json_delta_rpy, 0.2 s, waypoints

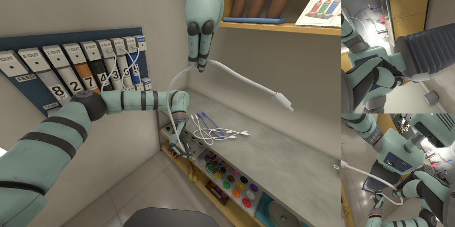R 310 -35 1432, 25 -14 -96, -91 31 -28, 0, tips 10 39 105, 14 44 106, 5 38 53. L 292 -40 1134, -51 -63 -58, 77 -64 2, 0, tips 13 -37 104, 18 -43 106, 4 -36 104. Base. Head 4 40. Camera 93 6 1502, 74 5 -67, 7 -100 0

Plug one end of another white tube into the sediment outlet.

{"right": {"position": {"x": -0.2, "y": -1.4, "z": 0.1}, "rotation": {"roll": 0.3, "pitch": -0.2, "yaw": -0.5}, "grip": 0.01, "thumb": {"thumb_x": 6.3, "thumb_y": 29.2, "thumb_z": -15.0}, "index": {"index_x": 6.0, "index_y": -29.3, "index_z": -16.0}, "middle": {"middle_x": 0.0, "middle_y": -0.7, "middle_z": 0.0}}, "left": {"position": {"x": -10.9, "y": -31.5, "z": 1.3}, "rotation": {"roll": 6.1, "pitch": 0.2, "yaw": -4.5}, "thumb": {"thumb_x": 0.5, "thumb_y": -4.4, "thumb_z": -1.9}, "index": {"index_x": -0.8, "index_y": 5.2, "index_z": -2.1}, "middle": {"middle_x": -0.5, "middle_y": -2.5, "middle_z": 0.0}}, "base": {"forward": 0.0, "left": 0.1, "turn_left": 0.0}, "head": {"pan": -1.0, "tilt": 0.6}}
